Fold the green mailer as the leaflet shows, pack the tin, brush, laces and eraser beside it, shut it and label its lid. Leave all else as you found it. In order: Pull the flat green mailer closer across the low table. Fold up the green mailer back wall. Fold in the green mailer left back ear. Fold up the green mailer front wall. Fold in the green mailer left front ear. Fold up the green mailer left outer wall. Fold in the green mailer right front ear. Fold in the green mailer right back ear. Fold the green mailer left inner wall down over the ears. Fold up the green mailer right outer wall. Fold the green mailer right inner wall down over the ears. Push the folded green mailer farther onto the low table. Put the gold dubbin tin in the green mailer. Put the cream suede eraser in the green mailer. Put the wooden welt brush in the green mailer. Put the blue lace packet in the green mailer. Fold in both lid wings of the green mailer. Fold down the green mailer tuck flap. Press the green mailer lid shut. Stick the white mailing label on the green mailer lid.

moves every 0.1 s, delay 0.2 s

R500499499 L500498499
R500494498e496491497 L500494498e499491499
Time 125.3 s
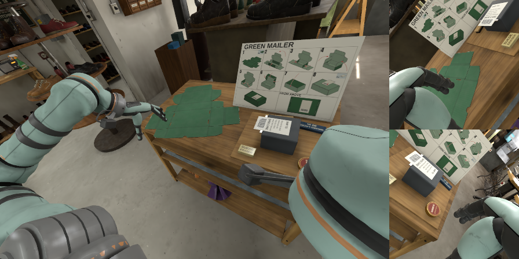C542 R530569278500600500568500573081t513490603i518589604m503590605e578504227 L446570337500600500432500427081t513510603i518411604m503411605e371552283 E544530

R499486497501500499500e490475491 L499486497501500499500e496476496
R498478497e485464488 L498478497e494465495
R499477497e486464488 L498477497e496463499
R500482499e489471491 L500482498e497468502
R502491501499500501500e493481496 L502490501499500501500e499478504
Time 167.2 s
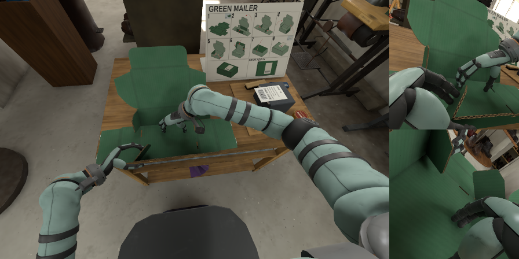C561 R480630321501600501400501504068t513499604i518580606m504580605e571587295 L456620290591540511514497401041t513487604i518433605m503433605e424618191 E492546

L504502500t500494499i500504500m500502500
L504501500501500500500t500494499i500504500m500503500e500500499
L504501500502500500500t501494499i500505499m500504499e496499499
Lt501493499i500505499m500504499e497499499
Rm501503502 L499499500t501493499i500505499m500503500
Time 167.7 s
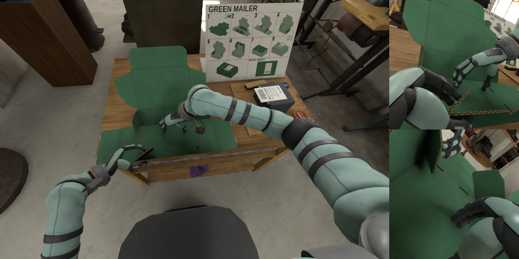C561 R480630321501600501400501504068t513499604i518580606m503580605e571587295 L459621290590541512514500401028t513478603i518440605m503436605e423618190 E492546

L490497499t501492499i500505500m500503500
L481495498t500494499
L477495497t500500499i500499500m500499500
L476495497t500501500i500499500m500499500e484495498
L477495497t500502500i500498500e485495498
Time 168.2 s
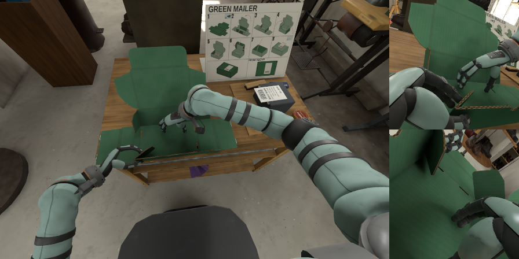C561 R480630321501600501400501504068t513499604i518580606m503580605e571587295 L451619289590541513514500401021t513474603i518443605m503440604e417616189 E492546

L478495497i500499500e485494498
L478495497t500507501i500495500m500496500e486493498
Rm501502501 L477495496t500507501i500496500e488493497
L479498494502499498500t500512501i500491501m500491501
L482501492504498497500t500506501i500497501m500497501
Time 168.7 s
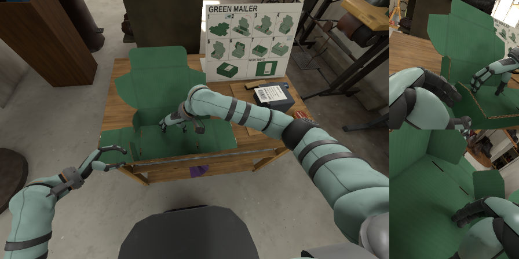C561 R480630321501600501400501504068t513499604i518580606m504580605e571588295 L440617288591541513514500401030t513480604i518439605m503436604e410613187 E492546

L487506488506496494500t500509500i500493500m500493500
L492511484509494491500t500503500i500498500m500498500
Ri500500499 L496513482511492490500t500507500i500493500m500493500
Rm501502502 L498514482511492490500t500503500i500498500m500498500e537501484
L498515482511492490500t500507500i500493500m500493500e528499487
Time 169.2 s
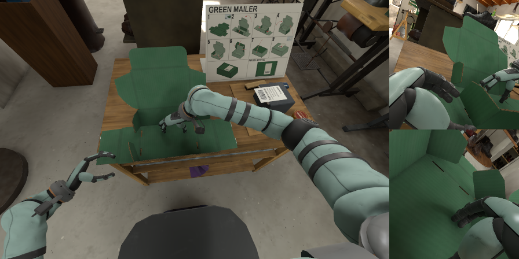C561 R480631321501600501400501504068t513499604i518580605m503580604e571588295 L433622280593524528525513404050t513491604i518429605m503427605e421613178 E492546

Rm501502503 L498515482511492490500t500503500i500498500m500498500e523498490
L498514483511493491500t500507500i500493500m500493500e524499495
L499513485510494492500t500506500m500496500e523501500
L500508491506496495500
Li500498500
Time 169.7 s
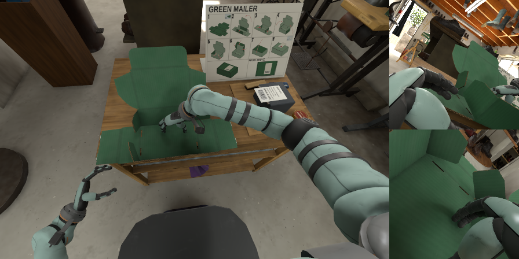C561 R480630321501600501400501504068t513499604i518580605m503580605e571588295 L432628272591502542540525412064t513498605i518422606m503421605e436612174 E492546

hold
Lt500501500
L500501500
L504510501
L509519504
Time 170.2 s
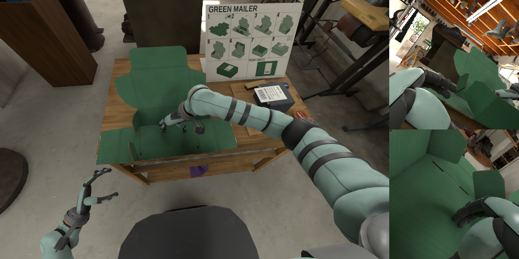C561 R480630321501600501400501504068t513499604i518580605m503580605e571587295 L432629271590500543542526413068t513501604i518420606m503420605e437612174 E492546

L511524508
L511524513
L506515520
L500502524500500501500
L496492520503502505500
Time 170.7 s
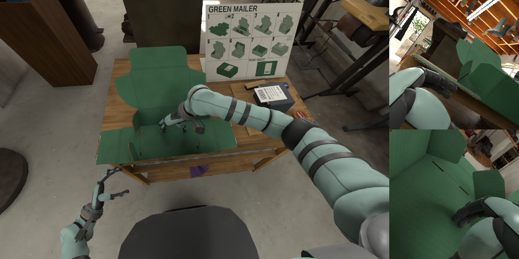C561 R480630321501600501400501504068t513499604i518580605m503580605e571587295 L437640277590500543542526413068t513501604i518420606m503420605e439616182 E492546

L496486515506505510500
L496484511507507514500
L497484508508508515500i500499500
L498486508508508514500t500499500i500500499m501500500
L498487509508508514500t500498500i501500499m500502500e477500509
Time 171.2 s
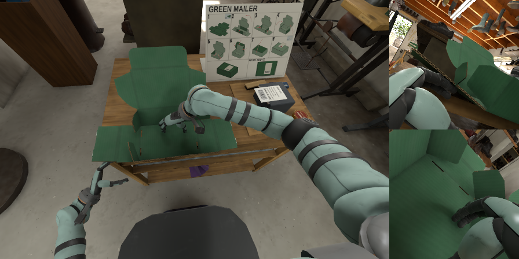C561 R480630321501600501400501504068t513499604i518580605m503580605e571587295 L435634285593513535527542413067t513501604i517423606m503421605e431619188 E492546

L499488509508508515500t500494501i501500500e472498509
L500489509508508515500t500487501i501504501m500505500e475498510
L501489510509508514500t500485500i501505501m500506500
L502490510509508514500t500488499i500505500
L503490510508508515500t500507499i501494499m500499500
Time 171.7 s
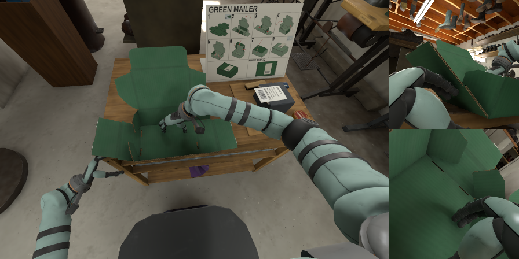C561 R480630321501600501400501504068t513499604i518580605m503579605e571588295 L435629289591534524499559419049t513490605i517430606m503425605e418618194 E492546

L503490511508508515500t500508500i501493499m500501500
L503490511508508514500t500510500i501490499m500498500
Rm501503502 L504491510508508514500t500503500m500499500
L504491510508508515500t500504500i501490499m500497500
L504492510508508515500i501491499
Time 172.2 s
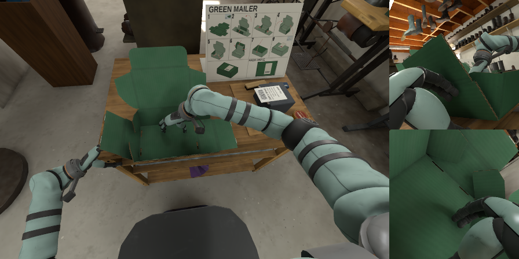C561 R480630321501600501400501504068t513499604i518580605m504579605e571587295 L436625294582555518470567432056t513495605i518427605m503426605e410617203 E492546

L504491510508508514500t500503500i501490499m500497500
L504489510508508514500t500503500i500492499m500497500
L502485509508507514500t500504500i500491499m500496500
Rm501504502 L500481509508507514500t500504500
L500477509508508514500t500505500i500492499m500496500
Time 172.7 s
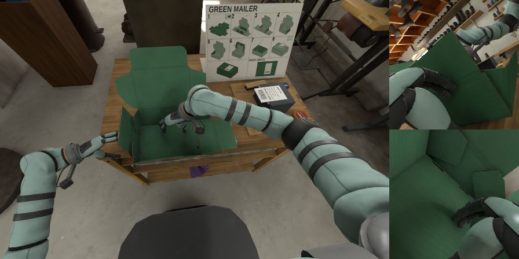C561 R480630321501600501400501504068t513499604i518580605m504579605e571587295 L437621300566573517443564449067t513500605i518418605m503421605e403615212 E492546

L501476509508508513500e484490522
L506476510507508512500t500503500i500495499m500496500e487491525
L512480511506509510500e490491528
L521493512503510506500t500501500i501499500e500496527
L526506512501509502500i501500501
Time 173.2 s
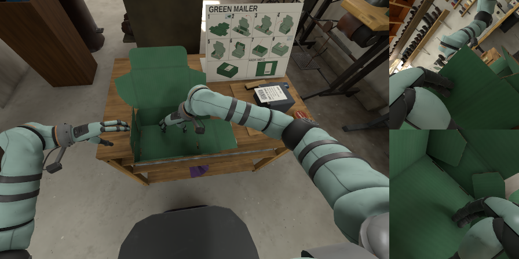C561 R480630321501600501400501504068t513499604i518580605m504580605e571587295 L439609305550584519422554468080t513505605i518410604m503416605e394610224 E492546

L522516509500506500500i500502501
L514519506500503500500
L506513503500501500500i499503501
Li500503501
Ri500500501m500503503 L497494499499499502500m500503501
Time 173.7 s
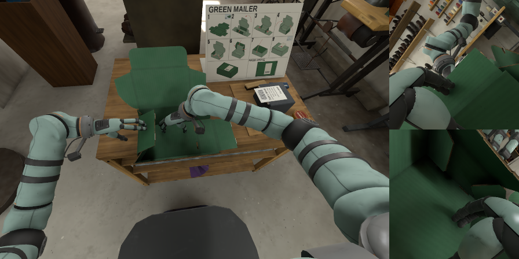C561 R480630321501600501400501504068t513499604i518580605m503580605e571588295 L448615309551585515419553477080t512506605i518413605m504413605e399611231 E492546

L493486496498498505500
L485480493498497507500i500502500m500504500
L477478491497498508500
L470482491497499509500m499500500e473480498
Rm501504502 L465488491497499509500m500499500e475479496
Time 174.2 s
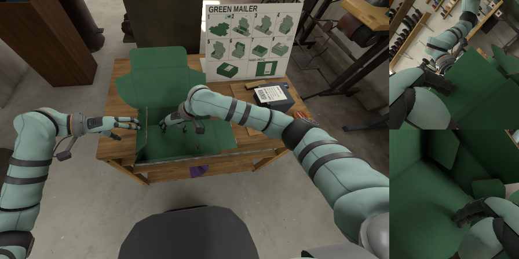C561 R480630321501600501400501504068t513499604i518580606m503580606e571587295 L442608306542590514415545473076t512506605i518417606m504417605e391606231 E492546

L463494493496500509500i500498500e477479494
L464499494496500509500m500499500
L470501496497500508500
L479501497498500506500i500501500
L489500499
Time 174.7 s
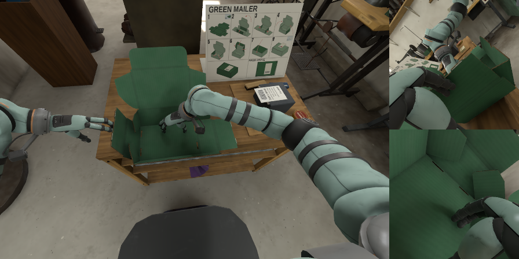C561 R480630321501600501400501504068t513499604i518580606m503580606e571587295 L423606303527596509409528470078t512506605i518415605m503416605e379595228 E492546

hold
Rm501504501
hold
R503508498 L500498500
R507499498498502497500 L499490499499494501500
R511487498496504499500 L498481499497488502500
R517470498494506501500m500500501 L498476499497484503500
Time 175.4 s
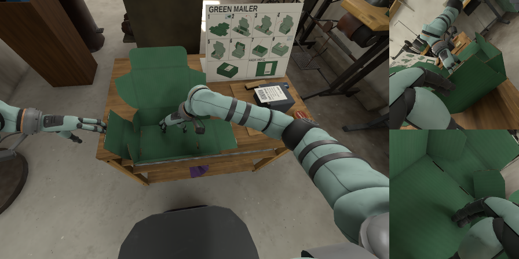C561 R482630320501600499400501505070t513499604i518580606m504583606e573587294 L420604302524597508409525467077t512506605i518416606m503416605e377592226 E492546

R522457497493508504500m499501499 L499475498497483503500e492488497
R525460495492511506500m499499499 L502476498497483502500t500496501i500503501m500501500
R527469493491513506500i500499500m500498499 L506479501496483502500t500499500i500502500m500502500
R526481492490513507500m500496499 L513486504496483503500t500496501i500502501
R525491491490513508500t500502501i500501500m500501500 L521492507497484503500t500487502i500507501m500504500
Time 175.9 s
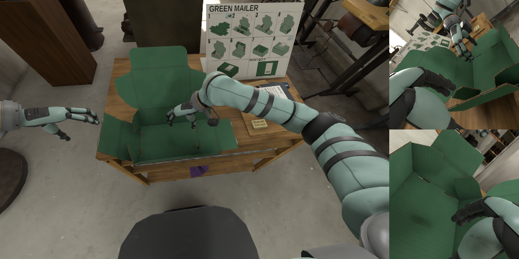C561 R491613318493599488402496521070t513499604i518580606m503583606e587579293 L419593301517598508421519441075t513504605i518417606m503416605e372584224 E492546

R525497491490513508500t500506501i500498500m500499500 L526494508497485502500t500498499i500502499m500504500e500493521
R524499490490513508500t500501500i500499500m500497500 L528495508497485502500m500505500e502494525
R524499490490513507500t500505500i500498500m500497500 L528496507497484502500t500504498i500499499m500504500e503492529
R524499490490513507500t500498500 L528496507497484502500t500499499i500503500m500505500e506491532
R523499490490513508500t500498500m500499500 L530498508497484502500t500496500i500505500m500504500e510492537
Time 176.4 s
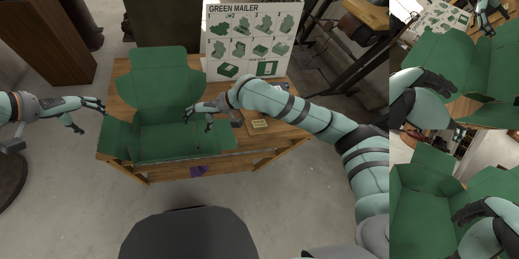C561 R504609313474593475412488546064t513502605i518578606m504580605e603579281 L431589305510599505442510419066t513500605i518421605m503422605e371578235 E492546

R523499489491513508500t500498500i500501500 L532499509497484502500t500495500m500504500e515493541
R524499489491513508500i500500499m500499500 L535505508496484502500t500495500i500504500e521497545
R524499490490513508500m500499500 L538510508496483502500t500494500m500502500e528501546
R523500490490513507500t500504500i500498500m500498500 L541516508497483502500t501485499i500509500m500506499e535505545
R523499489490514507500t500500499i500499500m500499500e517494469 L543520508497483502500t500498500i500501500m500501500e541508541
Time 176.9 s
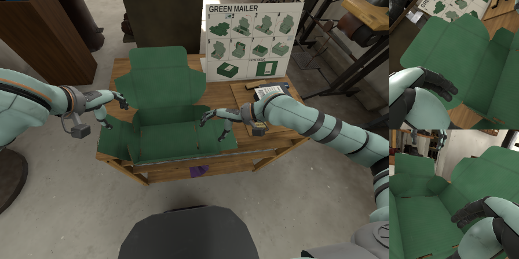C561 R516609308453582468429486569064t513502605i518577605m504578605e617577265 L448591310503600501469502405055t513495604i518427606m503427605e380575258 E492546

R521500487490514508500 L538527506497486502500t500504500m500499500
R519503485491513508500t500498500 L530531504498489501500
R515508480491513508500i500501500 L519535501499493500500t500504500
R510512477491513508500 L509537500500497500500
R507514474490513507500 L503538500
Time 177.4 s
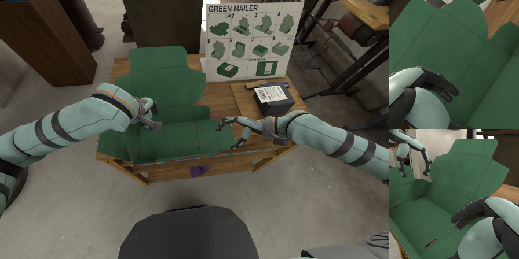C561 R528610300432566469453493588063t513501605i518576605m504577605e625573246 L468608314500600496495496400052t513493604i518428606m503428605e398583271 E492546

R506515473490513507500 L501537499
R506516473491513508500 L501534499
R506516472491513508500 L500531499
R506515474491512507500 L499525499
R504513478492510506500 L499518499
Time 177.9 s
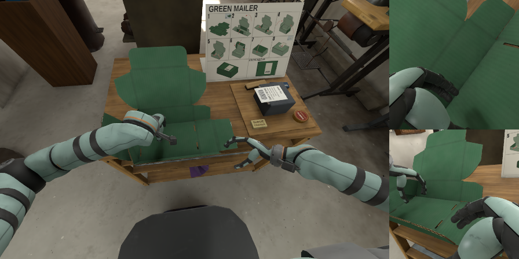C561 R531619286416550478477504597063t513501605i518577605m504577605e626574227 L470628315500600496496496400052t513493604i518428606m503428605e400593264 E492546

R502507486495506503500 L500510499
L499510499
hold
L499509499m501499501
R499499501500500500500 Li501498500
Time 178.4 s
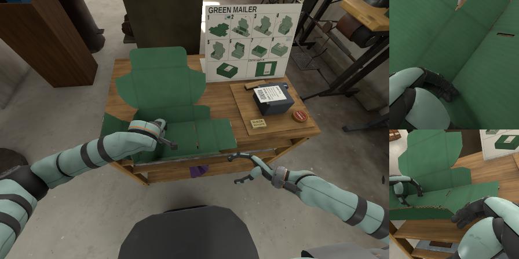C561 R533622281412544483487511599063t513501605i518577605m504577605e625576220 L470631316500600499496499400051t513493604i517429605m503429604e400595264 E492546

Lm501497501
R494500500 Li501497501
R483503499500499500500 Lm500497502
R476502505
R475498514 Li500497501m500496502
